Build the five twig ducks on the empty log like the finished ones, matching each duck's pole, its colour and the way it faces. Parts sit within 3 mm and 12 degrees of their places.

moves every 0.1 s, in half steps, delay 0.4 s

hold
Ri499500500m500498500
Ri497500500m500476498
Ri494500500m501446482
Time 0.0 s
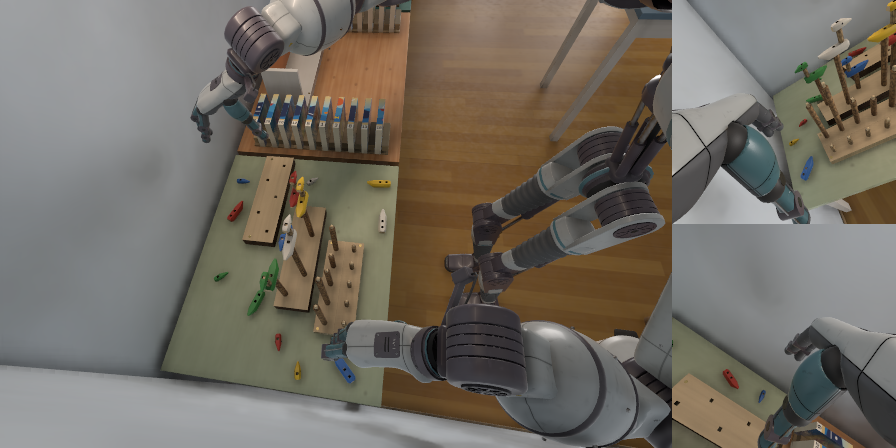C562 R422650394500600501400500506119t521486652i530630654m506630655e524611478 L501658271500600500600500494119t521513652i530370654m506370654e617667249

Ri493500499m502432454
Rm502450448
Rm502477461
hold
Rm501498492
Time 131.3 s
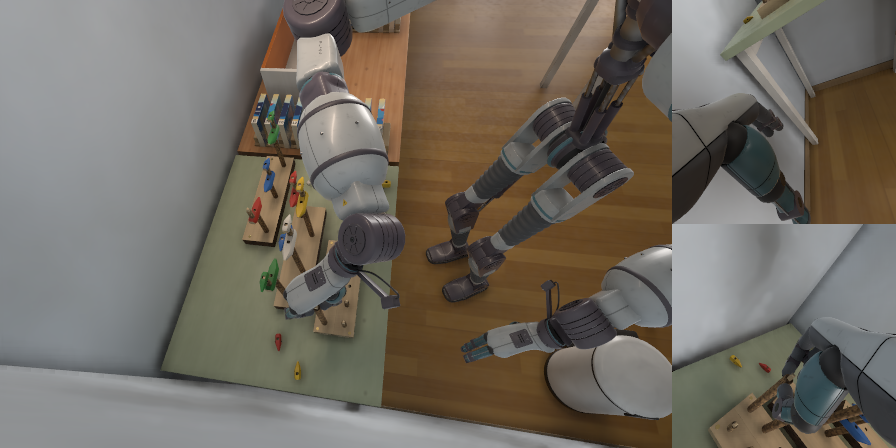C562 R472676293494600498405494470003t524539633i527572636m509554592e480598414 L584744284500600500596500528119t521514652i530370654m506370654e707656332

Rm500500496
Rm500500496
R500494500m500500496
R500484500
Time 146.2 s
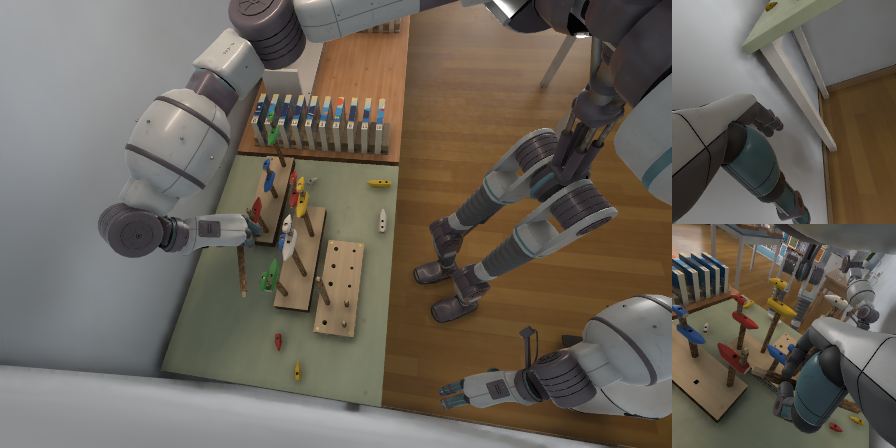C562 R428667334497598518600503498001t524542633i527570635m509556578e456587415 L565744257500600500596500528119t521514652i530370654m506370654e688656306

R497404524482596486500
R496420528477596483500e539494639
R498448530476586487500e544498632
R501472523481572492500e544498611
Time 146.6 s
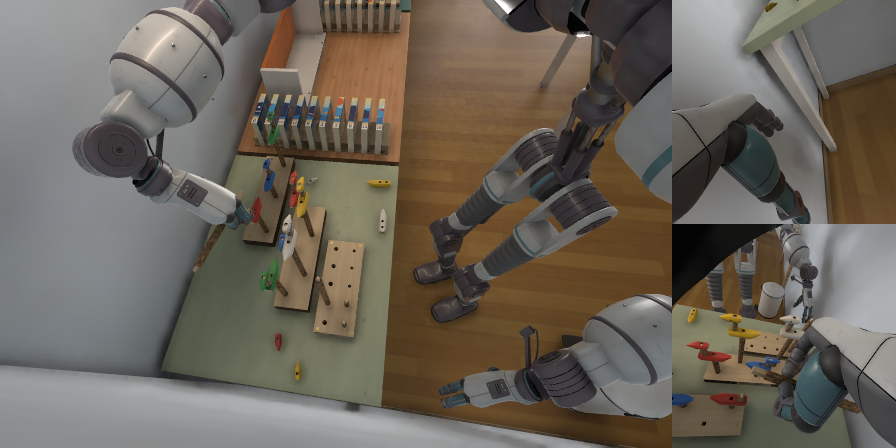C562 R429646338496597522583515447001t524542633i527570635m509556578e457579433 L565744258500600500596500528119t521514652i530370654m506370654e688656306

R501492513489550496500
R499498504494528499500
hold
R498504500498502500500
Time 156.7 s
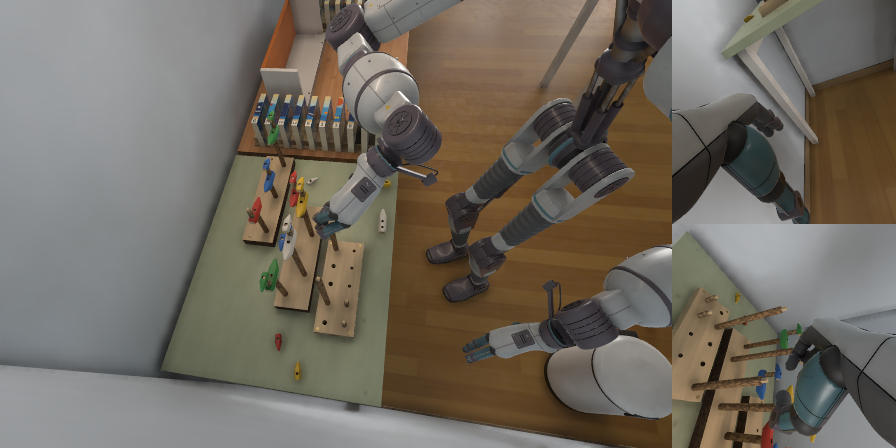C562 R479660342449583522449491415020t524530633i525587635m509554592e497638461 L585744283500600500596500528119t521514652i530370654m506370654e708656333

R496516501488502481500
hold
hold
hold
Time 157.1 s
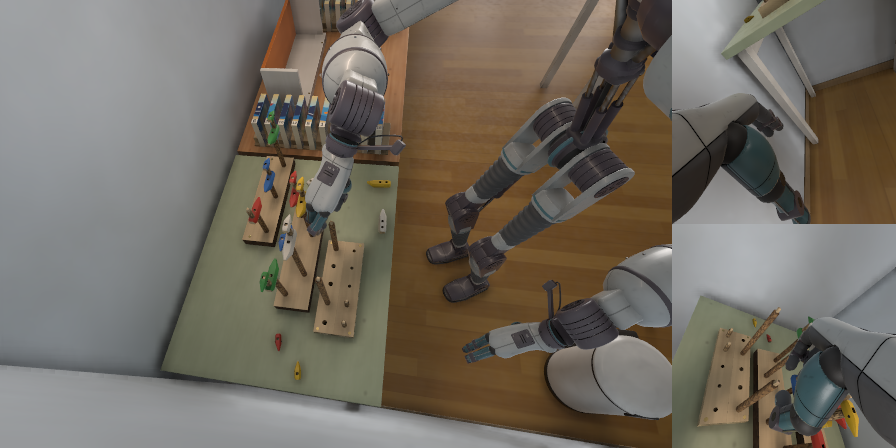C562 R479667342494600497444494417020t524530633i525587635m509554592e505642477 L585744283500600500596500528119t521514652i530370654m506370654e708656333

hold
hold
hold
hold
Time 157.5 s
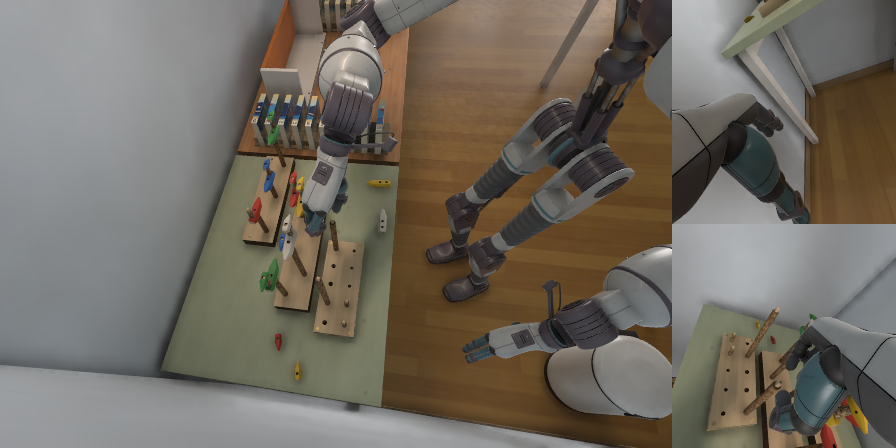C562 R479668342497600495443494418020t524530633i525587635m509554592e506642478 L585744283500600500596500528119t521514652i530370654m506370654e708656333

hold
hold
hold
hold
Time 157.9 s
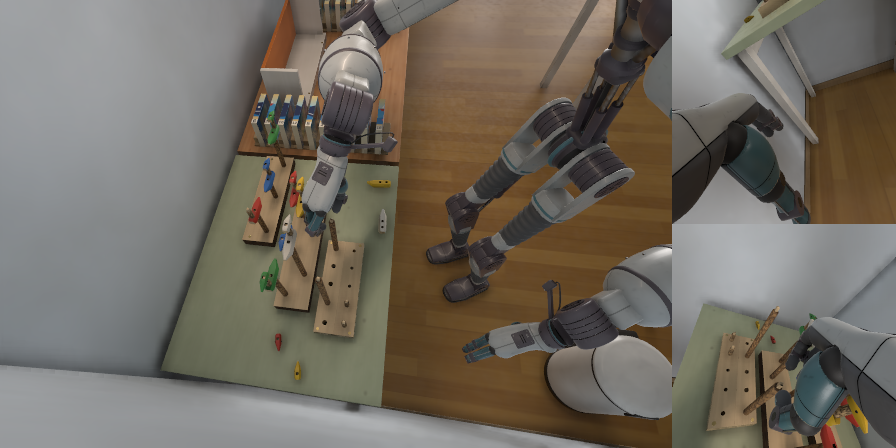C562 R479668342497600495443494418020t524530633i525587635m509554592e506642478 L585744283500600500596500528119t521514652i530370654m506370654e708656333

hold
hold
hold
hold
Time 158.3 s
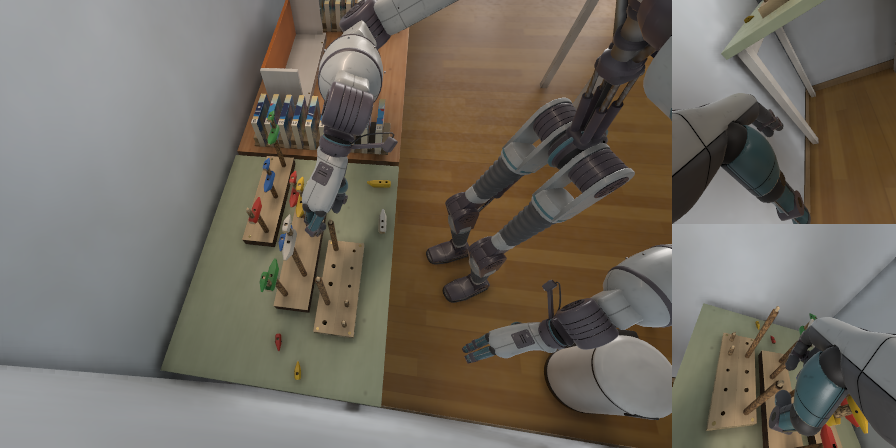C562 R479668342497600495443494418020t524530633i525587635m509554592e506642478 L585744283500600500596500528119t521514652i530370654m506370654e708656333

hold
hold
hold
hold
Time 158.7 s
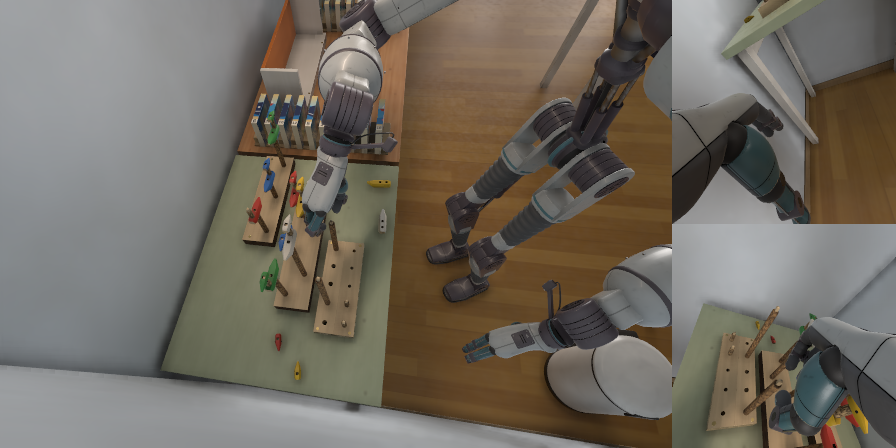C562 R479668342497600495443494418020t524530633i525587635m509554592e506642478 L585744283500600500596500528119t521514652i530370654m506370654e708656333

R502510500t500502500i500498500
R502522502t500505500i500495500
R500532502498498500500
R500532502i500495500
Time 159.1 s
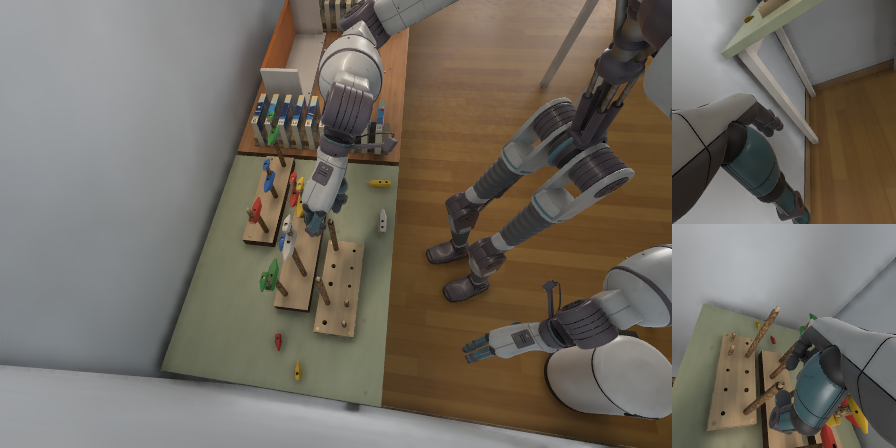C562 R479668342497600495443494418020t524530633i525587635m509554592e506642478 L585744283500600500596500528119t521514652i530370654m506370654e708656333

R500526500t500502500i500495500
R500514500i500495500e502500502
R500506500t500502500i500495500
Rt500503500i500495500
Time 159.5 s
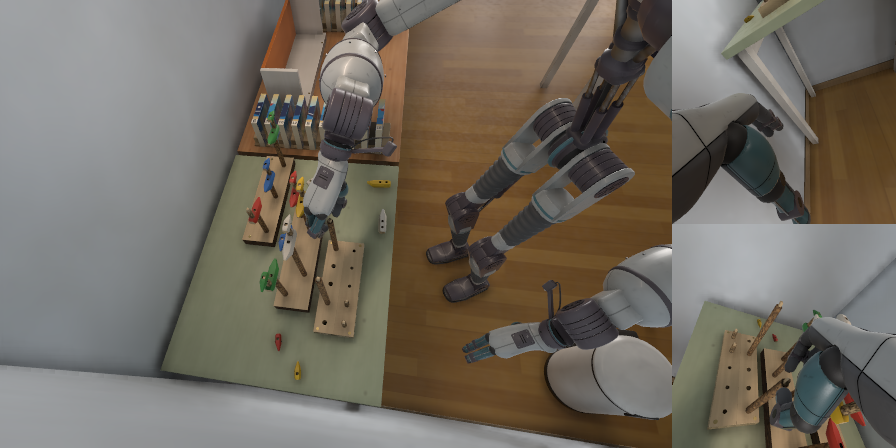C562 R479673342497600494444493417013t524534633i526582635m509554592e508644479 L585744283500600500596500528119t521514652i530370654m506370654e708656333

Rt500503500i500495500
Rt500504500i501495500
Rt500504500i501495500
Rt500504500i501495500
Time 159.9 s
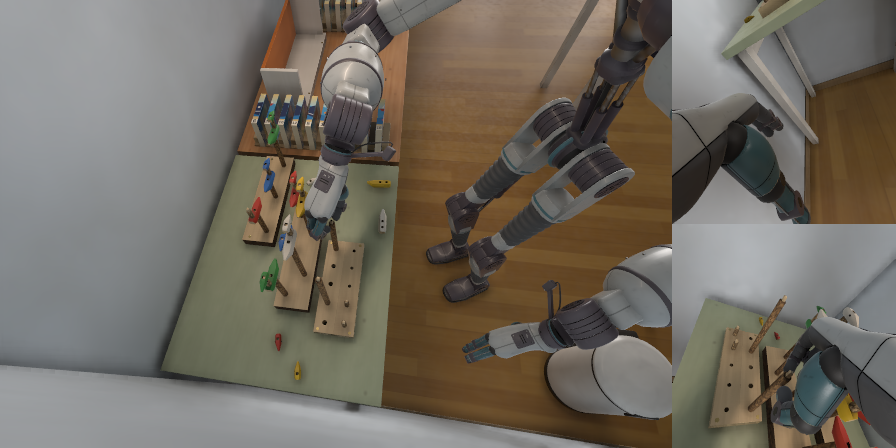C562 R479675342497600494444493417008t524536634i526576635m509554592e508644480 L585744283500600500596500528119t521514652i530370654m506370654e708656333

Rt500501499i500499499
Rt501503497i501497497m500500497
Rt501506496i501494496m500499496
Rt501507497
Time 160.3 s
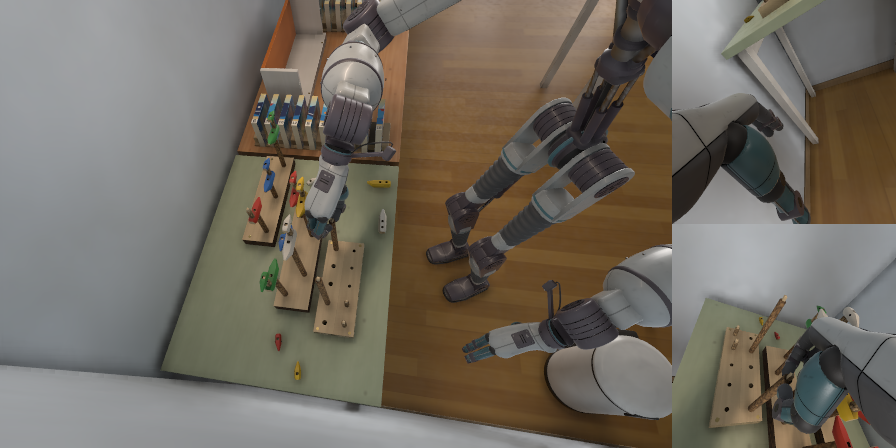C562 R479675342497600494444493417003t524539634i527571636m509554592e508644480 L585744283500600500596500528119t521514652i530370654m506370654e708656333

Rt501507498i501493498m500500496
Rt501507498m500500496
Ri501493497m500500496
R500498500t501508497m500500496
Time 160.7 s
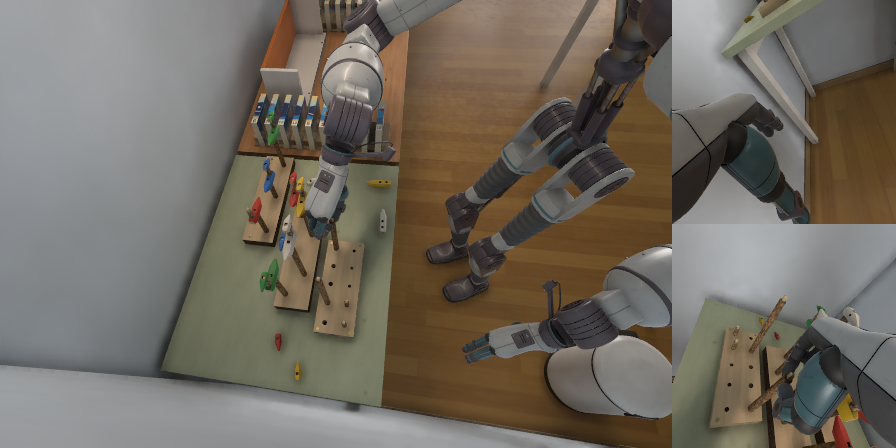C562 R479675342497600494444493417001t524540632i528570634m509554589e508644480 L585744283500600500596500528119t521514652i530370654m506370654e708656333

R500494500m500500496
R500484500
R500458500m500500497
R499432506
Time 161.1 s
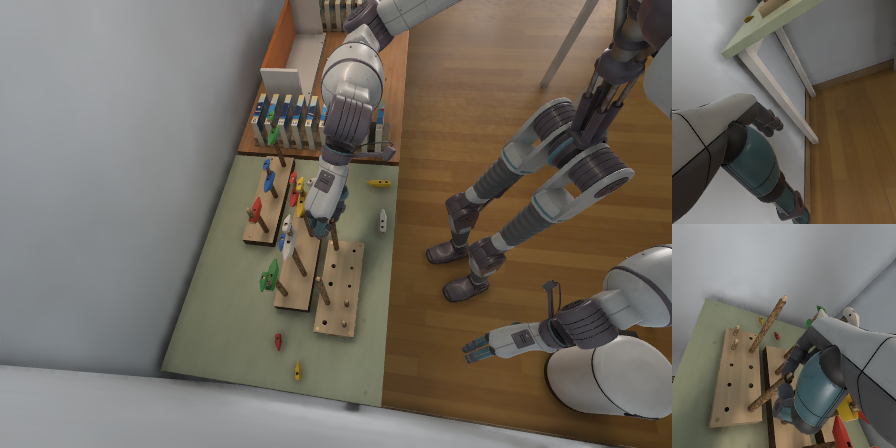C562 R479675342497600494444493417001t524540633i527570635m509554585e508644480 L585744283500600500596500528119t521514652i530370654m506370654e708656333

R500410531m500501498
R501398566502496500500
R496390609500492500500e493418601
R491390641500488498500
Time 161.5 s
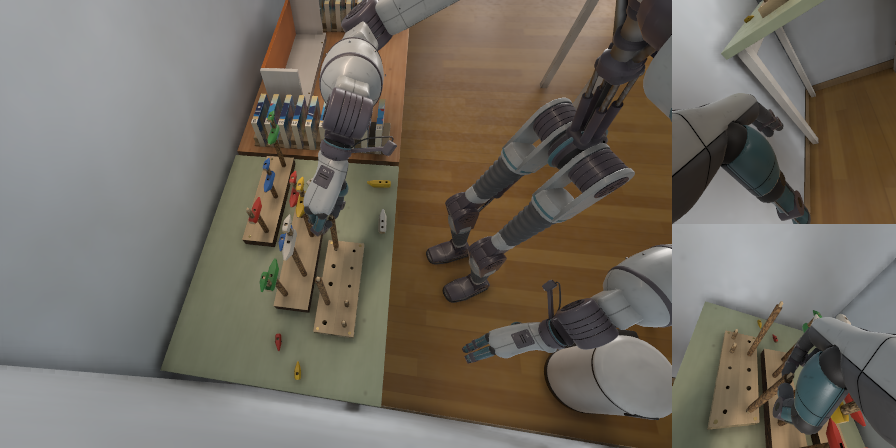C562 R479669342497600494444493417001t524540633i527570635m509554581e507643480 L585744283500600500596500528119t521514652i530370654m506370654e708656333

R480392647500486498500
R466396632500484498500
R451414606502484498500
R440436583502486498500
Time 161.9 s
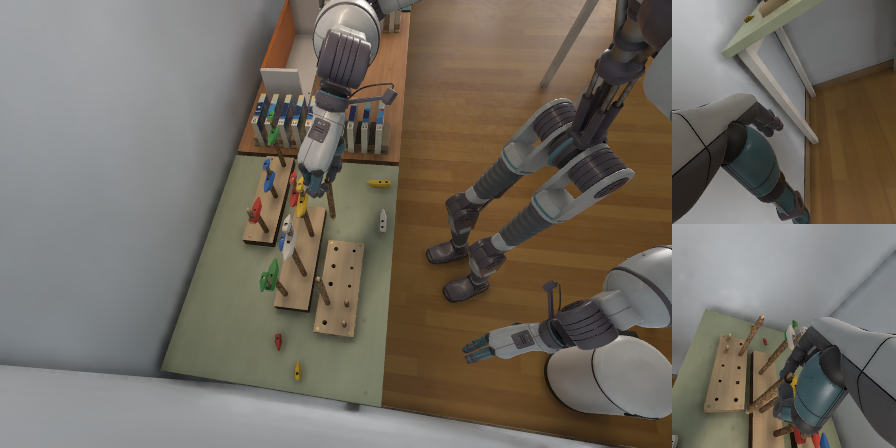C562 R478649358496600494447493415001t524540633i527570635m509555579e504632490 L584744283500600500596500528119t521514652i530370654m506370654e708656333

R425464556500486498500
R411484533500484498500
R399500505500484498500
R388510481502486500500
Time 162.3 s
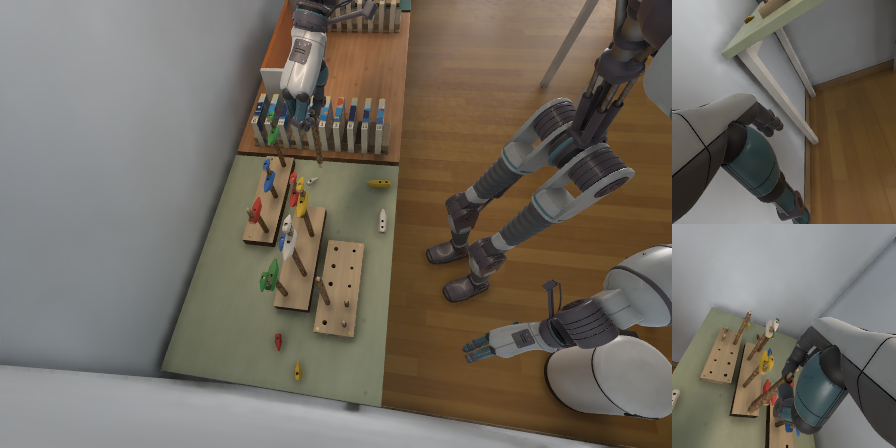C562 R471629384497600494457493410001t524540633i527570635m509555579e510613514 L585744283500600500596500528119t521514652i530370654m506370654e708656333

R375532454502486500500
R369556434502488500500e440524396
R381586426502490500500e448530395
R400602432501492504500
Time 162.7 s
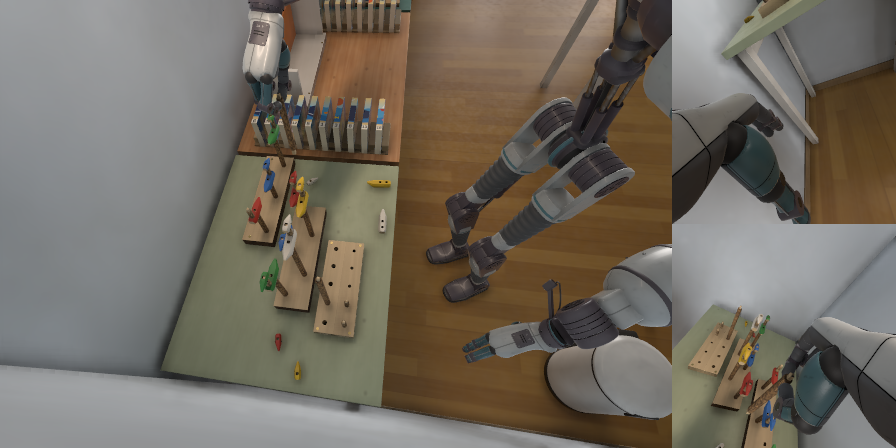C562 R453626389499600494467493406001t524540633i527570635m509555579e508609515 L585744284500600500596500528119t521514652i530370654m506370654e708656333

R440616457
R472610480499498504500
R493598496
R500584500
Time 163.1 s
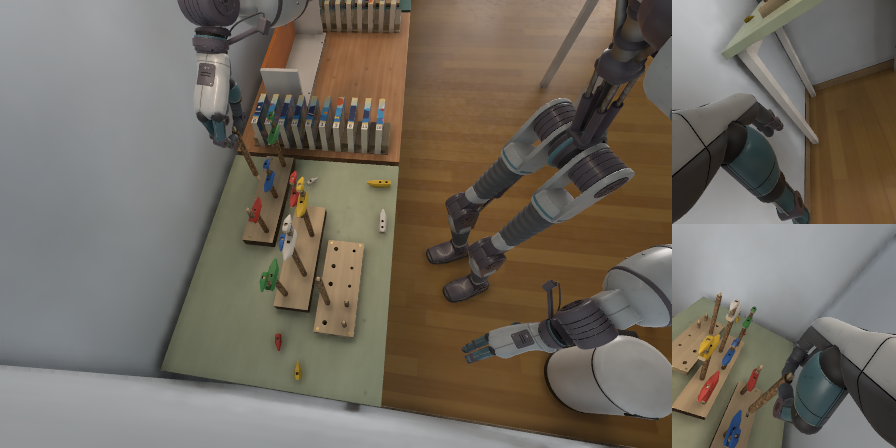C562 R425642375500600495476495403001t524540633i527570635m509555579e495617490 L585744283501600500596499528119t521514652i530370654m506370654e708656333

R502556498
R500530498
R500508500
hold
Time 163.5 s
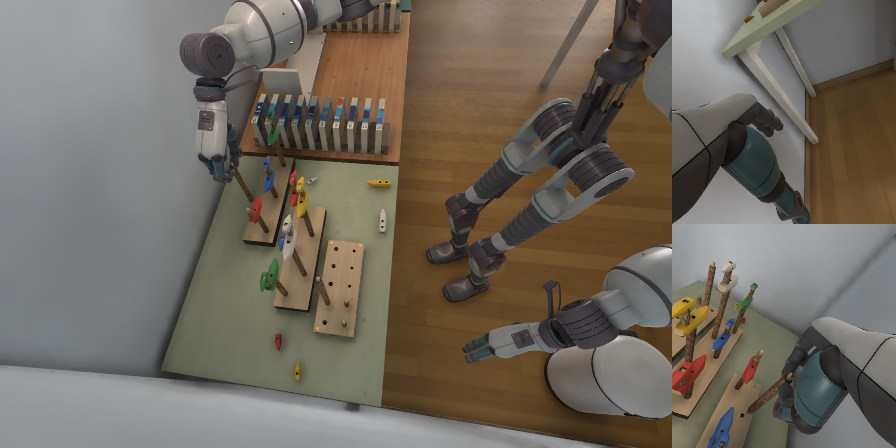C562 R421660372499600494477494403001t524540633i527570635m509555579e496623485 L585744283500600500596500528119t521514652i530370654m506370654e708656333

hold
R500500500
R500502500500502500500
R500506498500508500500
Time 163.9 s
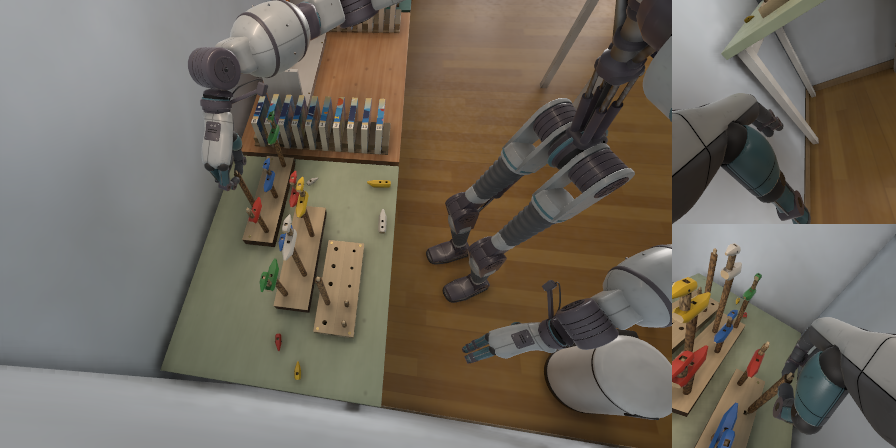C562 R421666372499600494477494403001t524540633i527570635m509555579e498627485 L584744283500600500596500528119t521514652i530370654m506370654e708656333

R500508498500514500500
R503510496500516500500
R500512498e503500507
R500512498
R498510502
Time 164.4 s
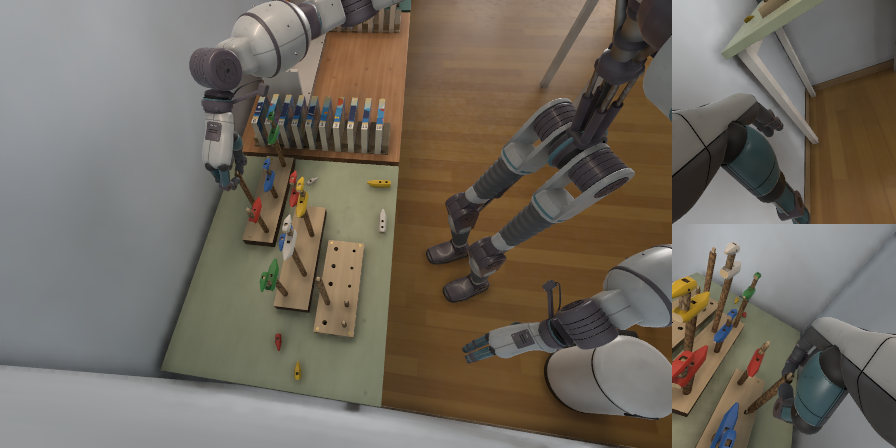C562 R421667372498600494475494403001t524540633i527570635m509555579e498627486 L584744283500600500596500528119t521514652i530370654m506370654e708656333

R498510502498500498500
R495512503
R496512501498500498500t502507498m500501499
R498512502
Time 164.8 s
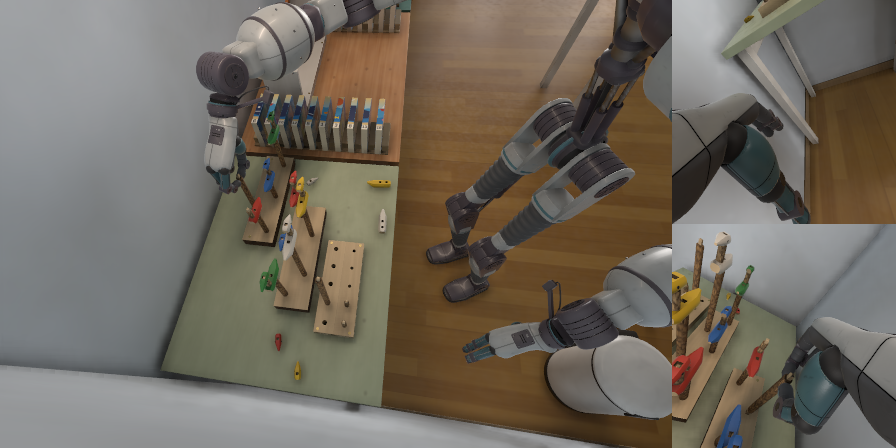C562 R422669372498600495468494405001t524540633i527570635m509555579e499627487 L585744283500600500596500528119t521514652i530370654m506370654e708656333

R500510500
R500512500
R500512500
hold
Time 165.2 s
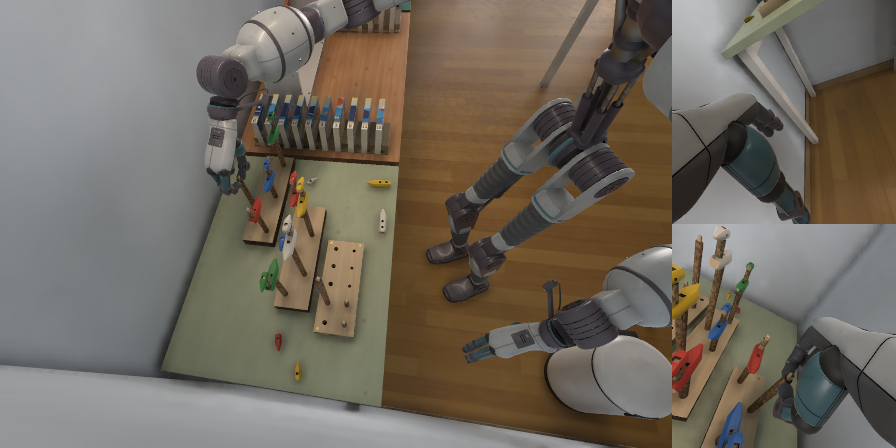C562 R421672372500600494468494406002t524540633i527570635m509555579e499629486 L585744283500600500596500528119t521514652i530370654m506370654e708656333

hold
Rt502506498i501495497
R500500500t500502499i500498499
Rt500499500i500501500
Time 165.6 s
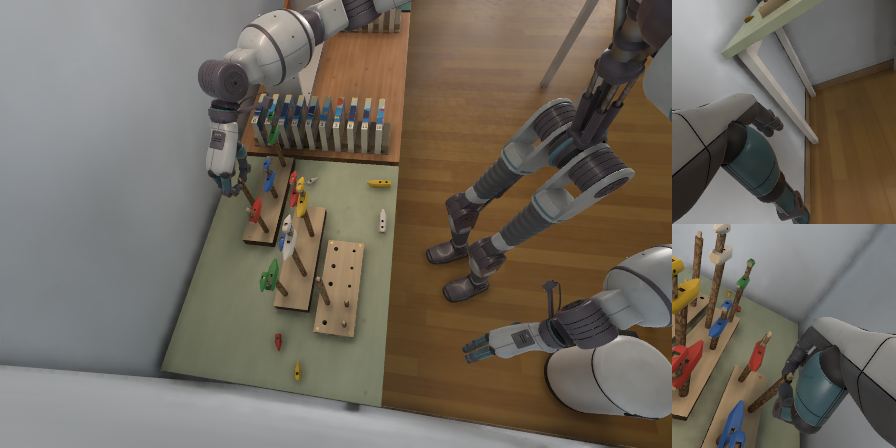C562 R421674372500600493468494406002t524540633i527570635m509556578e500629486 L585744283500600500596500528119t521514652i530370654m506370654e708656333

hold
Rt500499500i500501500
Rt500499500
R500490500t500497500i499503500
R503474496t501493500i499509500m500499504
R511442484500504500500t500490500i498513499m500498508
R525418468500510500500t500491500i498512500m500498509
R547398440500518500500t500496500i499507500m500499509
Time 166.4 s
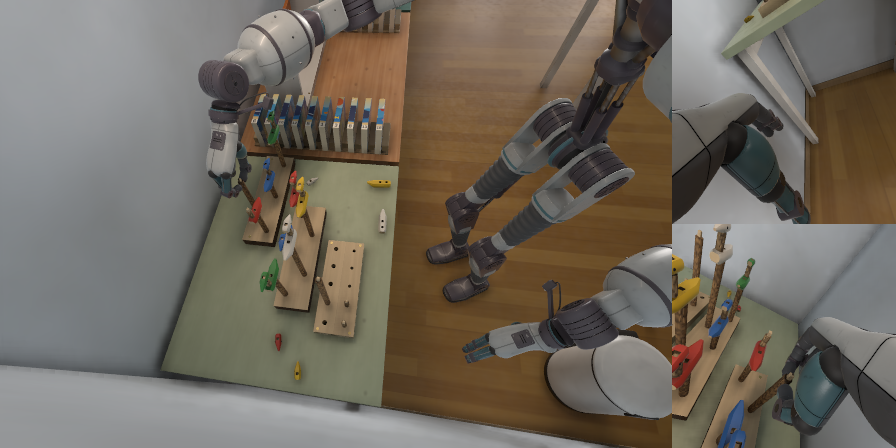C562 R421674372500600494468494406005t524538633i527572635m509556578e500629486 L585744283500600500596500528119t521514652i530370654m506370654e708656333

R569396416502524500500m500500507
R583404397502528500500t500502500
R586418391502530500500m500501502
R589446388500530500500
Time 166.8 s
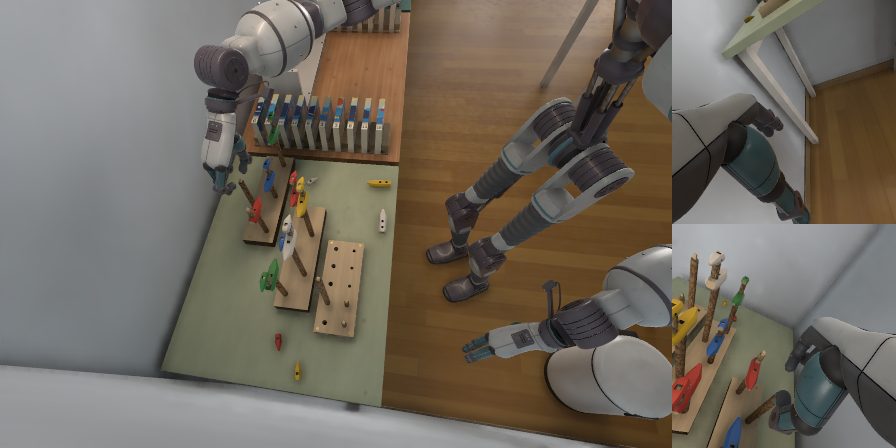C562 R424661368499600493463493407020t524528633i525585635m509554587e498626486 L584744283500600500596500528119t521514652i530370654m506370654e708656333

R588474390500532500500
R588498390500532500500e488520399
R588516390502532500500
R586542389502530502500
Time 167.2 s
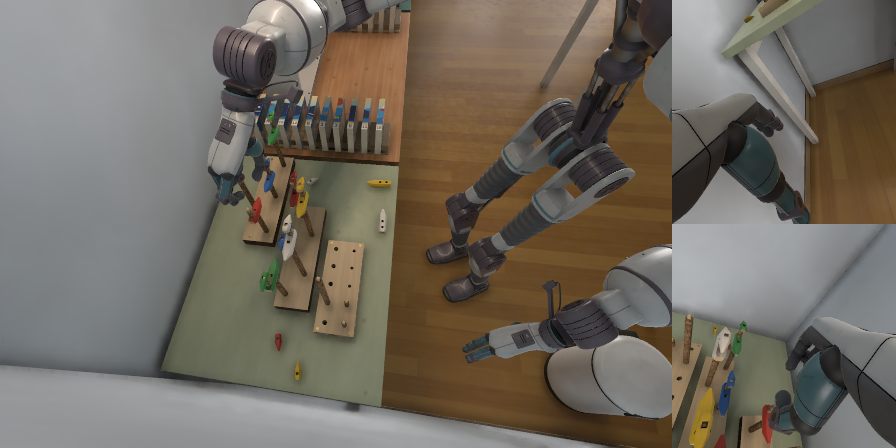C562 R443641344497600495443494418020t524530633i525586635m509554592e491624472 L585744283500600500596500528119t521514652i530370654m506370654e708656333

R584572393502530500500
R572582409500526500500
R558578428500520502500e530546425
R535558458500512502500e519528457
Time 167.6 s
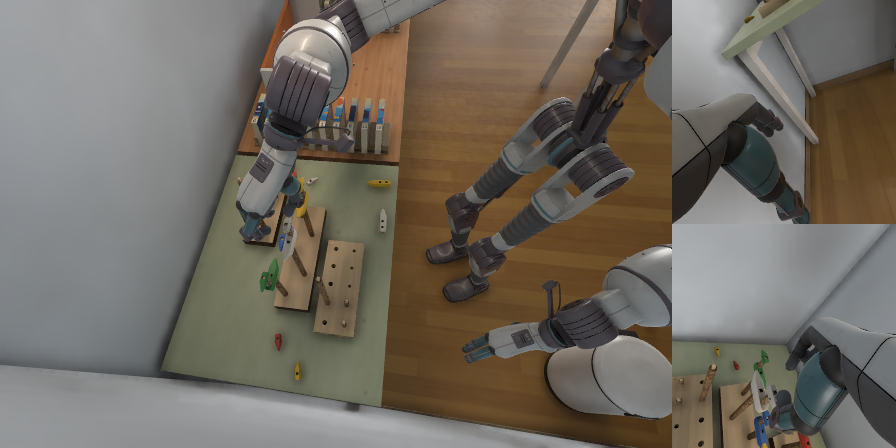C562 R461644321496600496426494433020t524530633i525586635m509554592e491630450 L585744283501600500596499528119t521514652i530370654m506370654e708656333

R516534481500506500500
R503512496500502500500
hold
hold
